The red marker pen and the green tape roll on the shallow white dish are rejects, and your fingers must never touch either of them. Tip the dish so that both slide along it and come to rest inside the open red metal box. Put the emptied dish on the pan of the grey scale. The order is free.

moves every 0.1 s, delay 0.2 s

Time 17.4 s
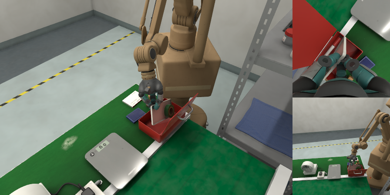C543 R510661405513589457422536550000t500487620i507504618m492505619e533542491

R494497507509508510500i476488474m526486470
R495498506509508510500i476488474m526486470
R498498503509507510500i476489474m526487470
R501498500509507510500i476489474m526486469
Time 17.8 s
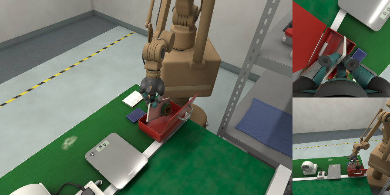C543 R508660408495595468424517563000t500487620i507504619m492505619e538540492

R503499498508507510500t500526474i476489474m526486469
R504499497507506508500i476489474m526487470
R503499497505504506500i476489474m526487470
R502500498503502504500i476489474m526487470
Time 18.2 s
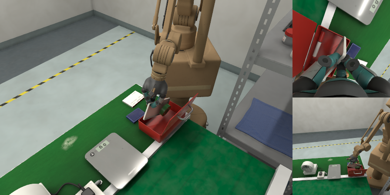C543 R508660408478596481430498572000t500487619i507504619m492505619e542540490

Ri476489474m526487470
R501500500501500500500t499527474i476489474m526487470
Ri476489475m526487471
Ri476489475m526487471
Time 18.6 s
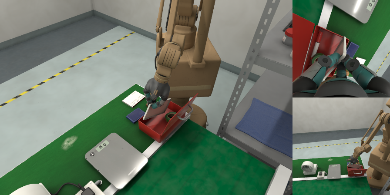C543 R509660407473595486433492573000t500487619i507504619m492505619e543541488

Ri476489475m526487471
Ri476489475m526487470
R499499500t499526475i478491478m525488474
R496496500498498497500t499522481i483494486m520491482
R493492500495495493500t500520484i486497490m516494487
R489489501493493490500t500517487i489498493m514495490
R487488500492492488500t500515489i490499494m512497492
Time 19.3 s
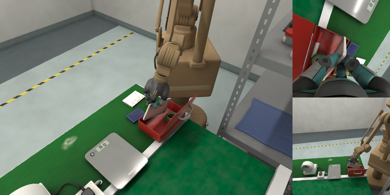C543 R508659407475596485432494573000t500487619i508504619m492505619e543541489

R485487499491492487500t500514491i491499495m511497493
R483488498490492486500t500513491i492499495m510498494
R478491495491493484500t500512492i493499496m509499495
R472496491492495483500i493499496m508499495
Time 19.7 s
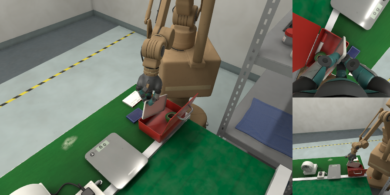C543 R503654407494596472425514564001t500486620i508505619m492505619e539538495

R465501487493498483500t500511493i494499497m508499496
R461504485494500482500i494499497m508499496
R459506484495501481500i494499497m508499496
R459508483495502481500i494499497m508499496
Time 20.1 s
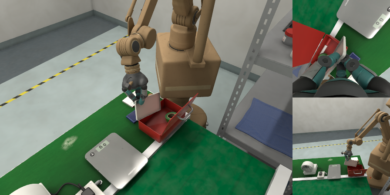C543 R492652403518590461426539556001t500486620i508505619m491505619e528542493

R464508481494504483500i494499497m508499496
R470509480494507486500i494499497m508499496
R478509479495511489500i494499497m508499496
R484510477495514490500i494499497m507499496
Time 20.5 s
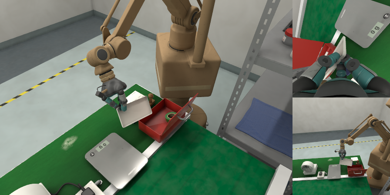C543 R475655396540579453442561554002t500486620i508505619m491505620e512556486

R488511476495516491500i494499497m507499496
R490511475495518492500i494499497m508499496
R491512475495518493500i494499497m508499496
R492514476495518494500i494499497m508499496
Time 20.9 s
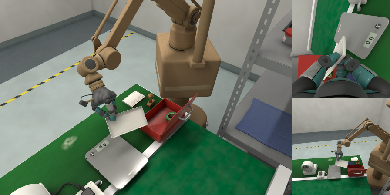C543 R467660386542568440463573557002t500486620i508505619m491505620e505566482

R493518478495517495500i494499497m508499496
R494523480494516496500i494499497m508499496
R496527483494514498500i494499497m508499496
R497529487496512499500i494499497m507499496
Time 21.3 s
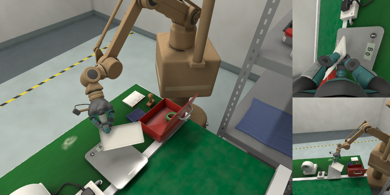C543 R463666376531560426486580559002t500486620i508505619m491505620e503573477

R499526491500509500500i494499497m507499496
R500522495505506501500i494499497m508499496
R500517499510503501500i494499497m508499496
R500513500513501501500i494499497m508499496
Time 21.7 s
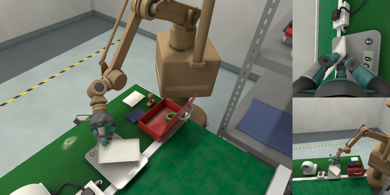C543 R461678369519555419498583556002t500486620i508505619m491505620e502582472

R500511501514501501500i494499497m508499496
R500511501514501501500i494499497m508499496
R500510501515500501500t500511493i494499496m508499496
R500508500516500501500i493499496m508499495
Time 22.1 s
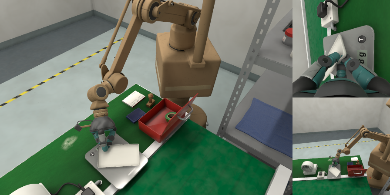C543 R460684369516568428499573569003t500485621i509505619m491505620e503584470

R501506500517500501500i493498496m509498495
R501504500517501502500i492498496m510498495
R501504499516501502500i492497495m510497494
R500504499514500501500i492497495m510497494
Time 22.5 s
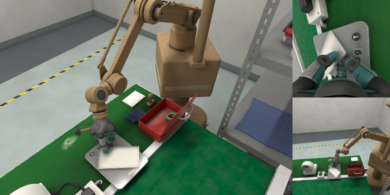C543 R460687370515581443498558582008t500481622i510506620m489507621e505585469

R500504499511500501500t500514493i494498497m507498497
R500503499508500501500t500509496i494496496m505497497
R501501500i494496496m505497497
Rt500506497i492496494m507496495
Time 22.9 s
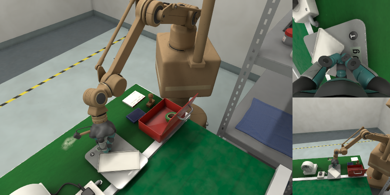C543 R460688370513590458498543590000t500489618i508505619m493504618e507586466

Rt500507496i492495494m508495494
Rt500508496i491495493
R500500500
hold
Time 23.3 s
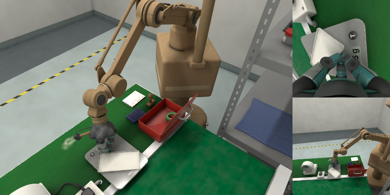C543 R460688370512591461498539592000t500490619i508505619m492505619e507587466

Rm508495493
hold
Rt500507495
hold
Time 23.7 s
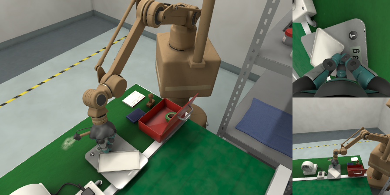C543 R460688370512591461498539592000t500490619i508505619m492505619e507587466

R500496501t500498500i499499498m502499498
R500490502t500481505i517510505m484509505
R500483505498500500500t500464505i535520504m465520504
R500479509495501501500t500455500i542524500m458524500
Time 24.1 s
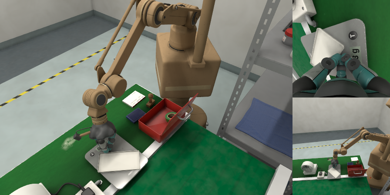C543 R460687370512591461498539592000t500490619i508505619m491505619e507587466

R500476514490501502500t500465497i532519498m468519498
R500474518486502502500t500479495i521512496m479512496
R500474521484502502500t500491497
R499474522483502503500i505503498m495503498
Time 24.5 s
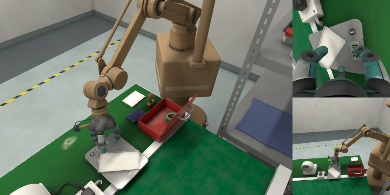C543 R460679374511588454498546589077t500449622i542524622m458524622e508577470

R499475521483502503500t500500499i502501499m498501499
R499475521483503502500
R500480517487502502500t500501500
R500487511491501502500
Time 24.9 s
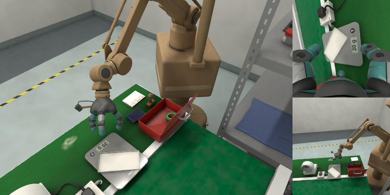C543 R460668382505575434498566575098t500440619i551530620m449530620e509564480

R500493505495500501500
R500497502498500500500
hold
hold
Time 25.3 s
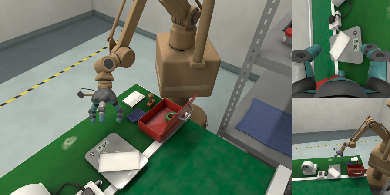C543 R460662388502565424498576564098t500441619i552530620m448530620e510559484

hold
hold
hold
hold
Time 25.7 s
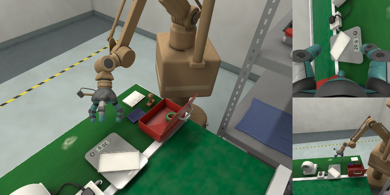C543 R460662388502564423498577564098t500441619i552530620m448530620e510559484

hold
hold
hold
hold
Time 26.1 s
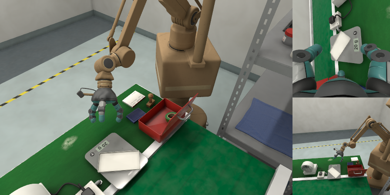C543 R460662388502564423498577564098t500441619i552530620m448530620e510559484

done
